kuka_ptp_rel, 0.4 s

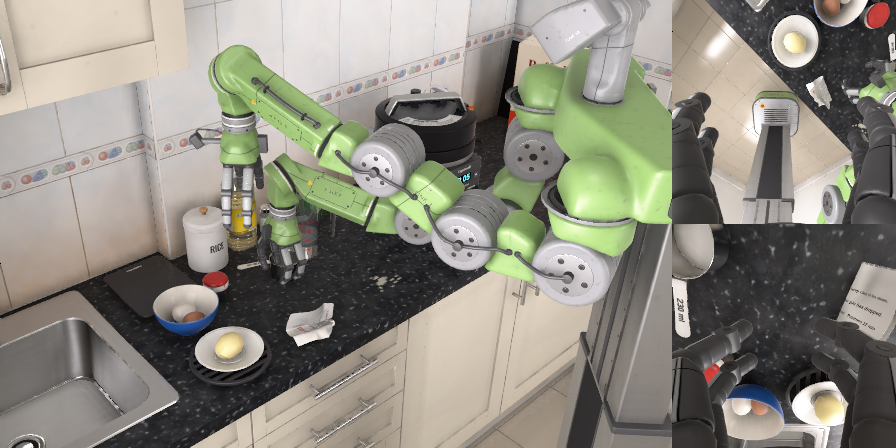R joints 11 15 53 40 133 131 -12, 604 -298 1024, 6 0 -100, -69 73 -4, 55, tips 18 -36 146, 18 35 147, -18 35 147, -18 -35 146. L joints -26 89 18 7 115 153 -129, 633 -66 1337, 0 0 -100, 0 -100 0, 126, tips 18 74 147, 18 -74 147, -18 -74 147, -18 74 147. Torso joints 825. Camera 389 1146 2022, 5 -86 -51, -100 -6 1

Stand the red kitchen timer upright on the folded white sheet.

R: PTP_REL {A1 1.24, A2 14.96, A3 -11.98, A4 -1.79, A5 8.79, A6 -10.69, A7 10.12}
R: GRIP(67.0)
R: SET_thumb({thumb_x 0.0, thumb_y -1.1, thumb_z 0.0})
R: SET_index({index_x 0.0, index_y 1.1, index_z 0.0})
R: SET_middle({middle_x 0.0, middle_y 1.1, middle_z 0.0})
R: SET_ring({ring_x 0.0, ring_y -1.0, ring_z 0.0})
L: PTP_REL {A1 0.01, A2 -0.58, A3 1.31, A4 -0.58, A5 -0.17, A6 0.21, A7 -0.19}
